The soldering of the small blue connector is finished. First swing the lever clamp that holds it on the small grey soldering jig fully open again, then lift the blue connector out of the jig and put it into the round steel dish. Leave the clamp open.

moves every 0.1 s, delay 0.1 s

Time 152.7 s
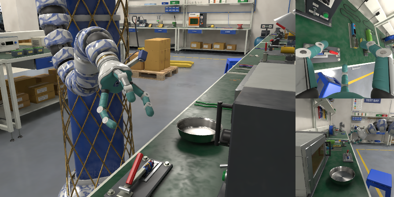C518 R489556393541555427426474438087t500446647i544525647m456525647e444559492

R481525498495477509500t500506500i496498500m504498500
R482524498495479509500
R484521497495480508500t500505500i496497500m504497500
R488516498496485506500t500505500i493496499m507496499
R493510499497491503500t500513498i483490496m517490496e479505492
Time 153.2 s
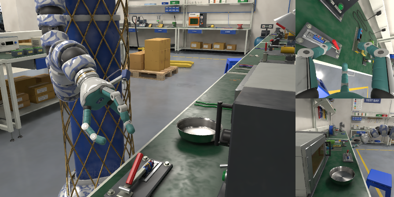C518 R482566391555556438452460422074t500455647i539522647m461522647e427565486

Rt500502500i498499500m502499500e489503496
Ri504502501m496502501
Rt500495501
R500499501
hold
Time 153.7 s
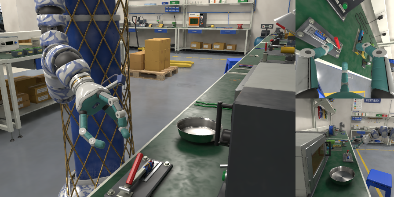C518 R480568391557556440457458420068t500458647i536521647m464521647e422566485

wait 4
R501498502
hold
hold
R501499502
hold
hold
R501501500
R504508495
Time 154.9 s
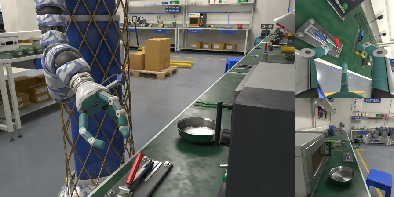C518 R480568391557556440457458420069t500457647i537521647m463521647e422566485

R507517490
R510526484
R512531481
R515529481
R517523484
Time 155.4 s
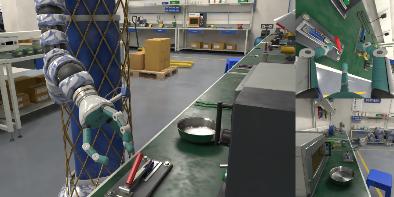C518 R484576385557556440457459420069t500457647i537521647m463521647e423568483

R519513487
R518505489
R512495491
R505488493
R499484493
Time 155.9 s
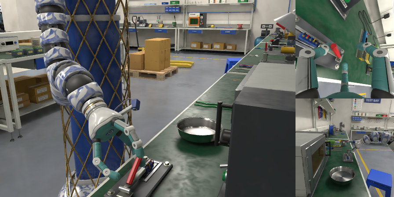C518 R490580380557556440457458420069t500457647i537521647m463521647e427568479

R496482491
R493477486
R490472480t500510499
R486475473t500510499
R484480469t500507499
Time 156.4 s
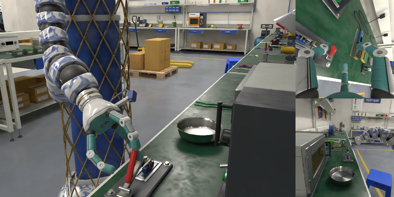C518 R487573374557556440457458420070t500455647i537521647m463521647e426563474

R483486468
R483492470
R486497474
R489500480
R494501488t500501500
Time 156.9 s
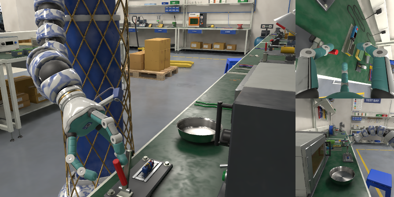C518 R481569361557556440457458420067t500460646i537521647m463521647e422557462

R497500495t500497501
hold
Rt500497500
Rt500497500
hold
R497497504t500499500
R491493508t500501500
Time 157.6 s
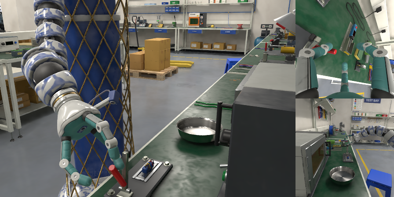C518 R479569359557556440457458420070t500456647i537521647m463521647e420556460

R485490514t500503499i497498499m503498499
R482487520t500507499i491495498m509495498
R488489528t500502500i497498500m503498500
R499493538i501501501m499501501
R511502545501497500500
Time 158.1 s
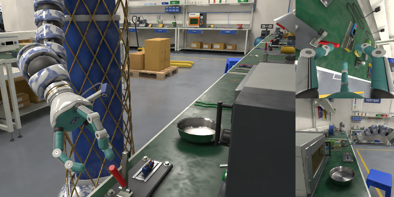C518 R474566365557556440456458420058t500461646i532518646m468518646e417557464

R519513547501491501500
R523519544501486502500t500501500i500501500m500501500
R525527543502483503500e498515515
R526530542502483503500t500502500i496498499m504498499e498515514
R525529540502484502500t500501500i499499500m501499500
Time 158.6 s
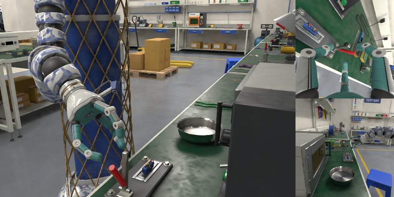C518 R481571383563558448467458415064t500460646i535520647m466520647e418563474

R522524534502486502500
R517517526502488501500
R511511517501492501500i501500500m499500500
R506506510
hold
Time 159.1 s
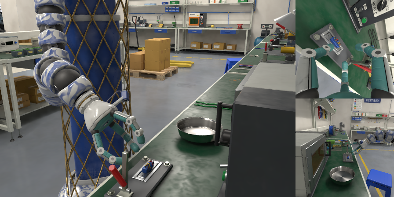C518 R489581396570560462485460410062t500461646i533519647m467519647e419568478

hold
hold
hold
R508502501500499500500
R516504501
R523507501
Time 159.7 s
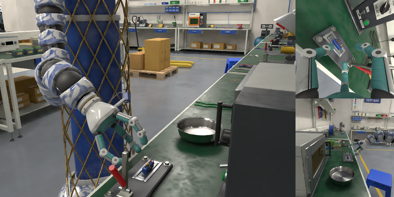C518 R491582397571561463487460409062t500461646i534519647m466519647e419568479

R524508501i499500500m501500500
R521509500500500500500t500504500i494497499m506497499
R516511500i496498500m504498500
R511512499t500505499i494497499m506496499
R507513499t500504500i497498500m503498500
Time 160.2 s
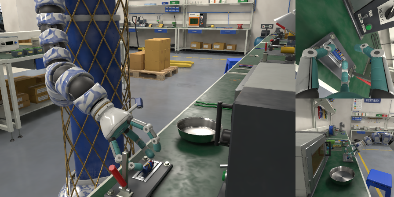C518 R499586397571561464487461409054t500464646i530518646m470518646e424569478

R504509499t500504500i496498500m504498500
R502505501t500509501i492495501m508495501
R500502501t500511500i491494500m510494500
Rt500499500i490494500m499500500
Ri489494500
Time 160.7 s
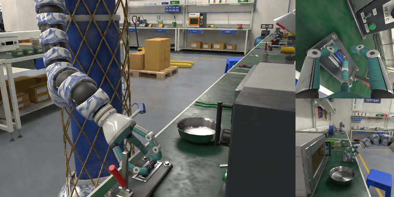C518 R500590396571561464487461409039t500471648i521512647m475516648e425570479

Rt500506498i497499499m506494498
Rt500513496i493496495m514490495
Rt500516495i492495493m518489493
Rt500514496m517488493
Rt500514495i495497497m516485492
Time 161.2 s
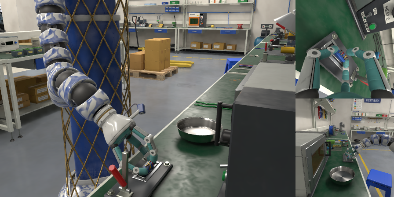C518 R500590396571561464487461409029t500473646i510506642m478518647e425570479

R501499501t500515495i496498498m517483491
Rt500516494i496497498m518481490
R501494502t500517494i496498498m517480490
R501485502m516479490
R503476504m515478490
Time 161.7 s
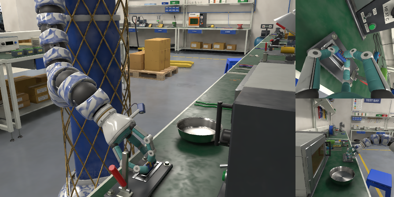C518 R500589396571561464487461409023t500473647i504502639m481519646e425570479

R506469507
R513465516500500501500t500517493m513477490
R522463526501500502500
R532466536501500502500
R538476544502500503500m513476490
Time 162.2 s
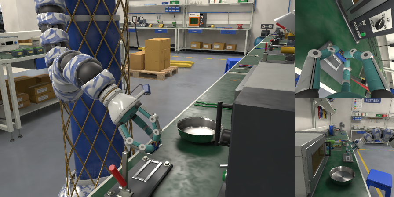C518 R505576402570562464487460409023t500473647i504502639m480519646e429565479

R543486549502500503500e533495527
R544492551501501503500e533498529
R545497552502501504500i499500500m512475490
R545499553
R545499552502500503500
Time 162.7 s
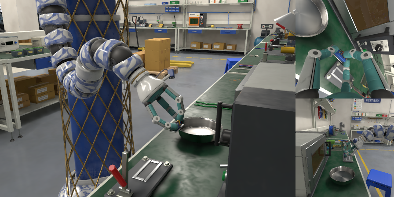C518 R523571422566566465488462408023t500473647i504502639m480518647e443563490

R545501552502500503500
R543504550502500504500
R540507547
R533509539501500503500
R525509530
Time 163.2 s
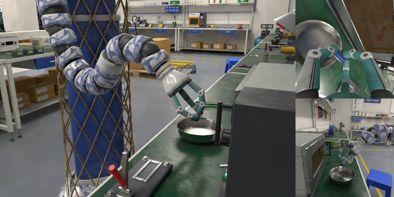C518 R540573442563570466490464407023t500472647i503502639m479517647e457562504

R517506520
R510503512
R504501506
Rm512476490
R501500502
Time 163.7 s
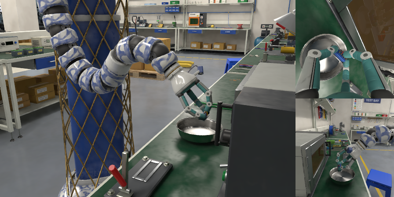C518 R546576448562571466490464407023t500472647i503502639m479517647e462562510

hold
R500499501500501500500
R500499501
hold
hold
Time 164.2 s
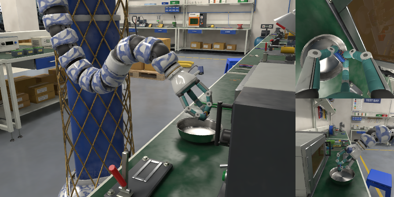C518 R546576449562571466490465407024t500472647i503502639m477517647e462563510

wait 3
R499499501
hold
hold
R500500501
hold
hold
R502507500
R503515500
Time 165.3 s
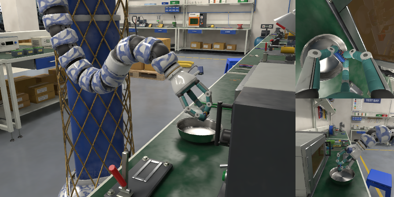C518 R546576449562571466489465407024t500472647i503502639m477517647e462563510

R504523500
R503526500
R502525500
R501523501
R500519502
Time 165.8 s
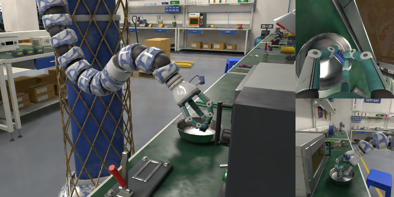C518 R547585448562571466489465407024t500472647i503502639m477517647e461566511

R500513501
R500507501
hold
hold
hold
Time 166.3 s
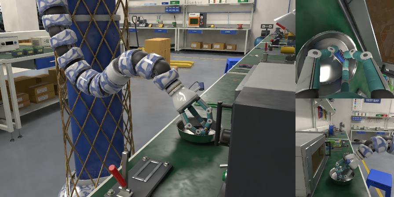C518 R547590448562571466489465407024t500473647i503502639m476516647e460569512

Rt501514495m515485493
R501499501t500505499m504494499
R500498501t500499500i501501500m499500500
R500496501
R500490501t500497500i503502501m498500500
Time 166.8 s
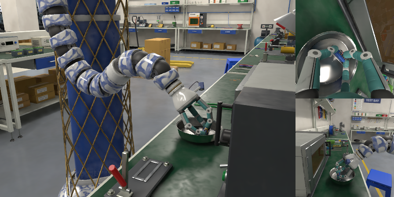C518 R547589448562571466489465407026t500472647i503502639m475518648e460569512

R499483502t500500499i501500500m500499499
R496474503t500493500i511506503m494502500e501489494
R493469505t500494500i516509505m494501499
R487463508499500498500t500483500i528516507m485506499
R481459511497500494500t500497500i517509505m497500500
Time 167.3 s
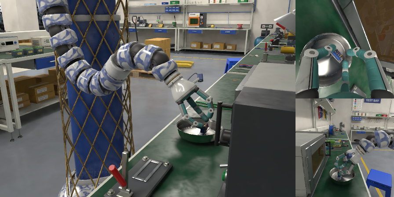C518 R546581449562570466490464407043t500465647i515509642m470519647e460566511

R476457513495500492500t500489500i521512503m490505500
R475461514495500491500t500496500i511506501m496501500
R479467512495500492500t500484499i518511500m486508499
R484476510497500494500i514508500m489506500
R491486506498500496500t500491500
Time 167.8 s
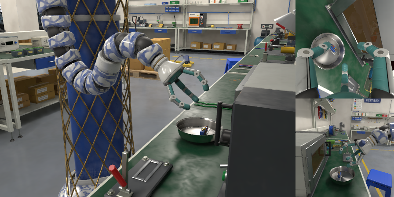C518 R537565454569561462485460409084t500449647i542524647m456525647e454565516

Rt500497500m497502500
hold
R500499501
hold
hold
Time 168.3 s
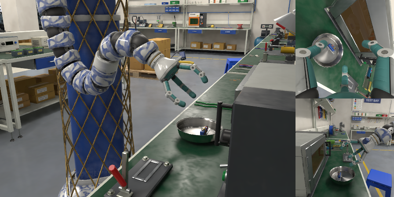C518 R535562455571559461484460410097t500443647i549528647m451529647e452565518

hold
hold
hold
hold
hold
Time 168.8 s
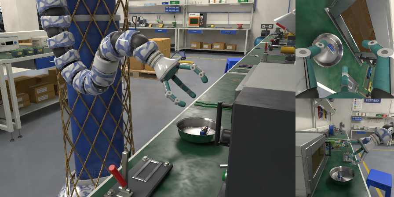C518 R535562455571559461484460410098t500443647i549528647m451529647e452565518

done
